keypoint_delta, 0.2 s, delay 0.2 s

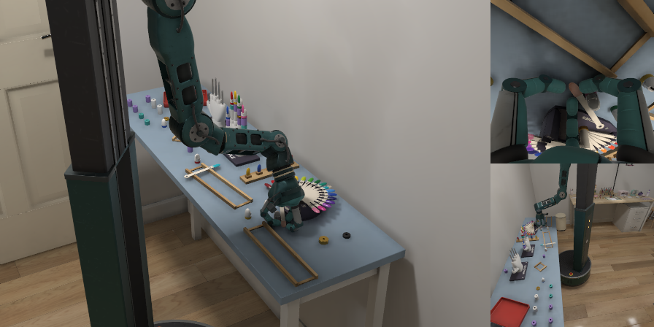R 105 1090 1518, 0 100 5, -52 -4 85, 24, tips 0 -20 137, 18 10 137, -18 10 136. Base. Camera 1870, 0 50 86, 100 1 0

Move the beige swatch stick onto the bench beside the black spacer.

R500502500497500505503500495t500504500i496497500m503499500 B500500500
